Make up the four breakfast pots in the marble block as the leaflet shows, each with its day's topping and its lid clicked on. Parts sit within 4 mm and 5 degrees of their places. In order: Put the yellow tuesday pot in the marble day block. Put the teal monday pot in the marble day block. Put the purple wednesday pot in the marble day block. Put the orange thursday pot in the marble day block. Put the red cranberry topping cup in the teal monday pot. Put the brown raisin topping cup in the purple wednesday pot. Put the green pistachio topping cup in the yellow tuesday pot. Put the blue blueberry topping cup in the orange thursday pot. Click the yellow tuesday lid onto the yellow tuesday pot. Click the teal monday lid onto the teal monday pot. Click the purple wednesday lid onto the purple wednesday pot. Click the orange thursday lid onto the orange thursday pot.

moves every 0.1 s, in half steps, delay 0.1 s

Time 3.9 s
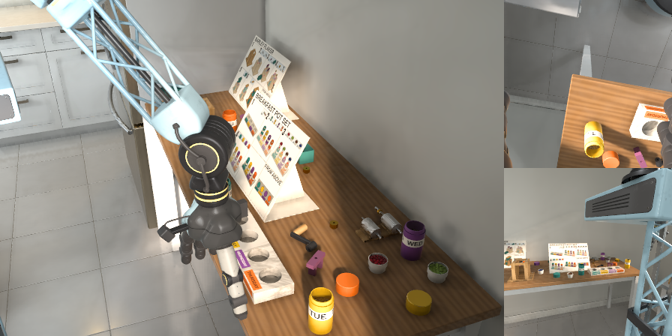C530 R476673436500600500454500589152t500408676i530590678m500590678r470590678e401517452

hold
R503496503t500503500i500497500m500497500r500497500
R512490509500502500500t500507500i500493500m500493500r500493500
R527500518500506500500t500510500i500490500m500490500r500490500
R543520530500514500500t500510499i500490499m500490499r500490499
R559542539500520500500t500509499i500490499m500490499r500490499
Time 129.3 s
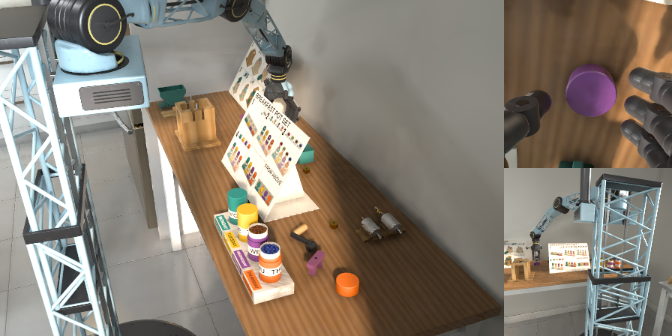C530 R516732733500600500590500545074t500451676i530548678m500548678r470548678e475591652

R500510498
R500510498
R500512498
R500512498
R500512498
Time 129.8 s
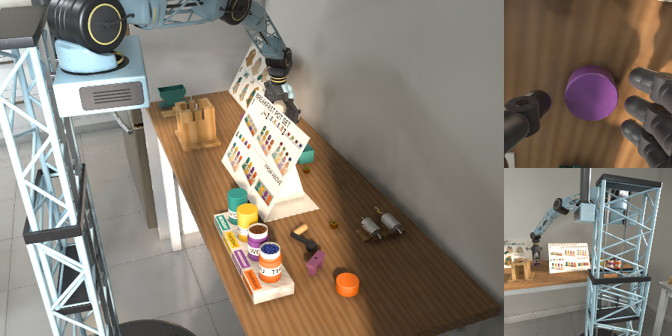C530 R516735733500600500590500545074t500451676i530548678m500548678r470548678e475594652

R500510500
R500510500
R500510500
R500512498t500503500i500497500m500497500r500497500
R500512498t500506500i500494500m500494500r500494500
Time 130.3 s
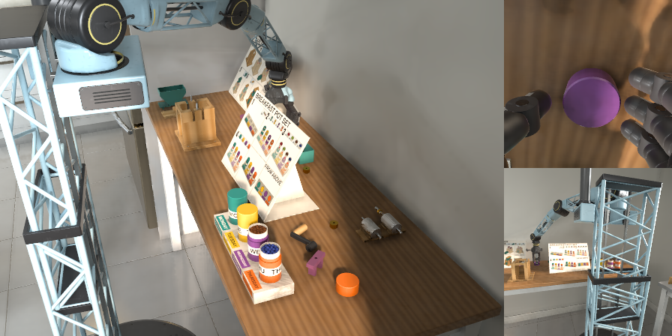C530 R516738733500600500589500545074t500451676i530548678m500548678r470548678e474598652

R500510500t500510500i500490500m500491500r500491500
R500508500t500511500i500489500m500489500r500489500
R500506500t500512500i500488500m500488500r500488500
Rt500503500i500498500m500499500r500498500
Rt500512498i500496499m500494499r500497499
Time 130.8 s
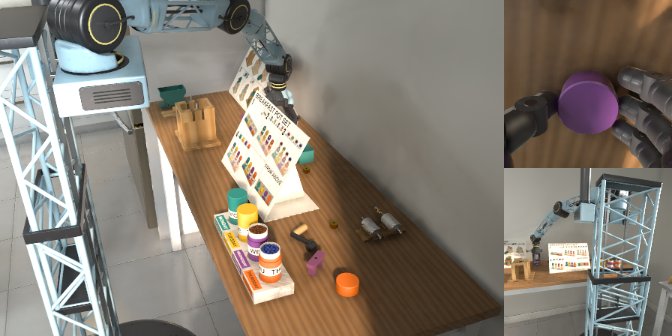C530 R516740733500600500589500545055t500460676i530536678m500539678r470536678e474600652

Rt500521494i500493498m500488497r500493498
R500498498t500525492i500490497m500484496r500490497
R500478498t500525492i500488497m500478495r500488497e510476498
R502456500i500489497m500473494r500491498e514456498
R502432500t500523493i500490498e514428498
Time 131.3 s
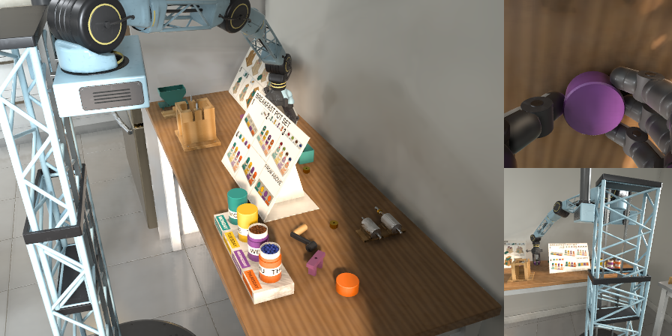C530 R516738733500600500590500545053t500466674i530529677m500543678r470529676e475598651

R500420494r500493499e514414498
R503406484i500492498r500494499
R509398472
R513398456
R514406443
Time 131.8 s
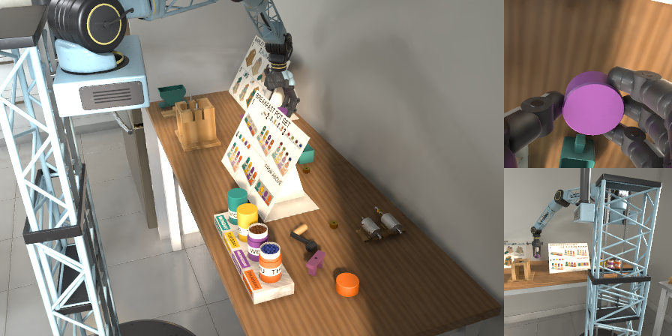C530 R517716730501600501589499545052t500466675i530527676m500542678r470527676e479572649

R518414431498502500500
R519420425e524402449
R521426419
R521430415
R517434411
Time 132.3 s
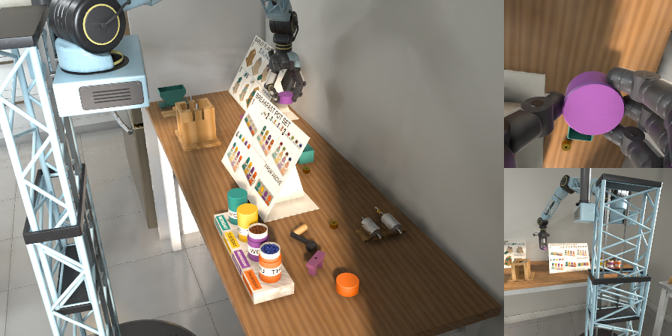C530 R522694712501600501590498544052t500467675i530526676m500542678r470526676e484543637

R515438409498502502500i500495499m500472494r500496499
R515442405
R513446402
R511452402
R507456400
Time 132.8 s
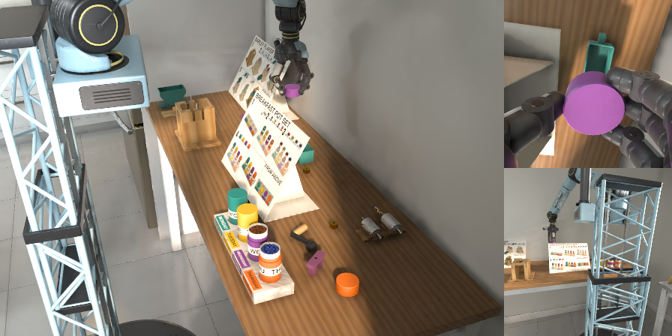C530 R526677687501600501590499543052t500467675i530525676m500543679r470525676e487521620

R503460396t500521494i500496499r500498499
R498464394498502502500e500444430
R496470394e500450430
R492476392e496454434
R488482392500502500500e494456436
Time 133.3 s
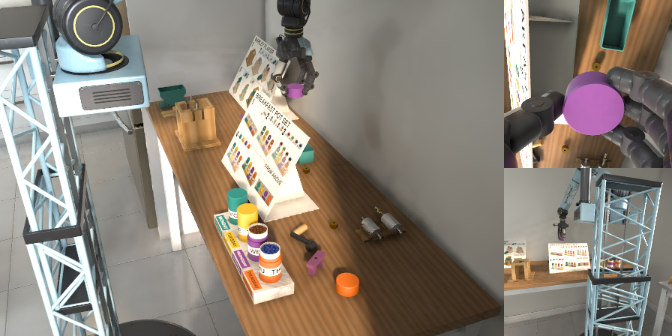C530 R526667656501600501591499542052t500466675i530526677m500542679r470526676e486502599

R486486390t500521494i500496499m500473494
R484488390
R482492391
R480494393
R476498393498502502500
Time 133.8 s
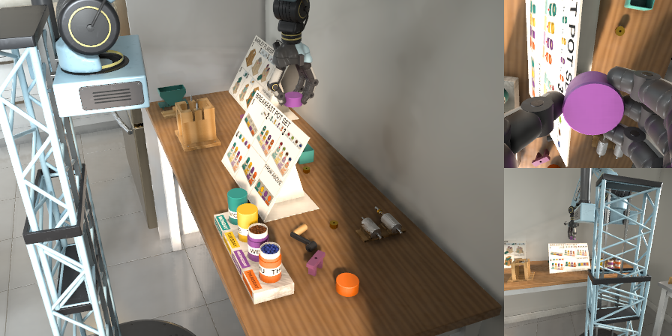C530 R522663630501600501591499542053t500466675i530527677m500542679r470527676e484494586

R476500393
R474502393
R474502393
R472506393498502500500
R472508393
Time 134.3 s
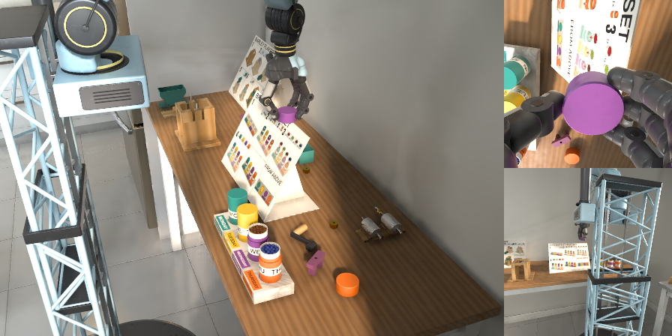C530 R515664601501600501591499541053t500466675i530527677m500542679r470527676e481487571

R470510395
R470510393
R470512393
R468516395500502500500
R469522397
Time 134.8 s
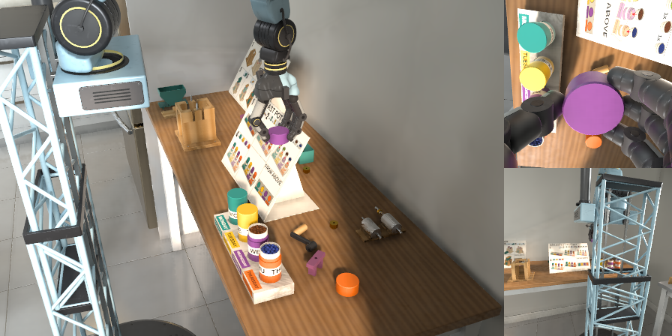C530 R508666572501600500592499540053t500466675i530527677m500542679r470527676e481485557

R471528399
R471532399
R469542403498502500500
R471552409
R475562423
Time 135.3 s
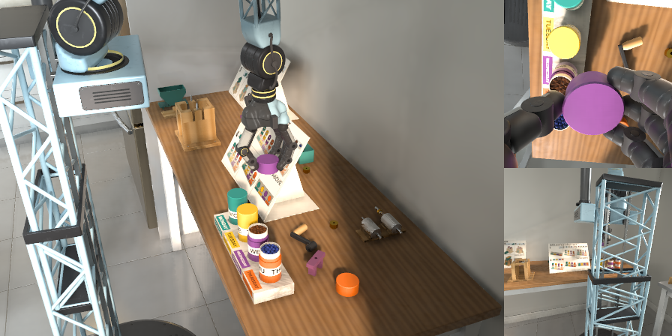C530 R499674545501600501592499539053t500466675i530527677m500542679r470527676e486490544

R482568437
R487568456e560572510
R491562476498502500500e555568520
R496548490e541554525
R500534496e529538523
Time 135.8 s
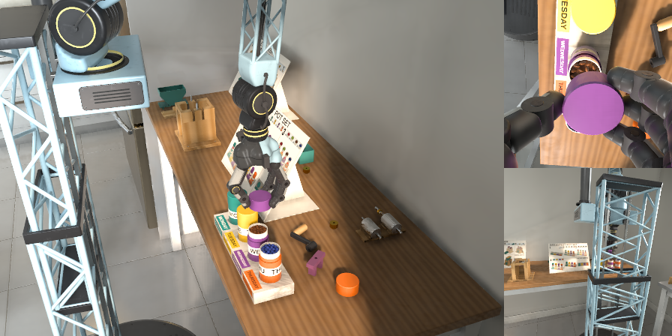C530 R494693530500600501592499538053t500466675i530527677m500542679r470527676e502510541

R500516498e515520516
R500504500e504506510
Re500500506
hold
R498500500
